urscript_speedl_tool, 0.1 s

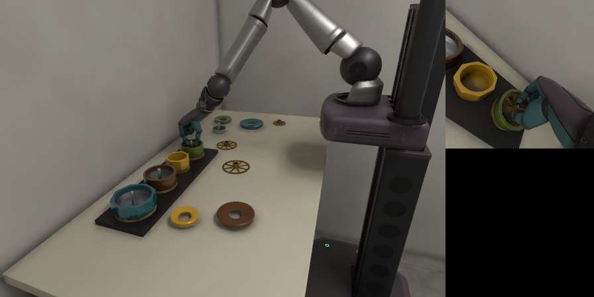R -136 425 970, 0 100 0, -96 0 27, 8, tips 15 30 124, 16 60 125, 7 45 63, -10 43 56, -22 42 51. Base. Camera 490, -2 42 91, 100 5 0

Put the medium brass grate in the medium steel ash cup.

speedl(in_tool([0.000, 0.000, 0.000, 0.00, 0.00, 0.00]), a=5)
rq_move(255)
set_thumb([-0.005, -0.065, 0.015])
set_index([-0.013, 0.076, 0.026])
set_middle([0.000, 0.000, 0.000])
set_ring([0.000, 0.000, 0.000])
set_little([0.000, 0.000, 0.000])
set_base([0.000, 0.000, 0.00])
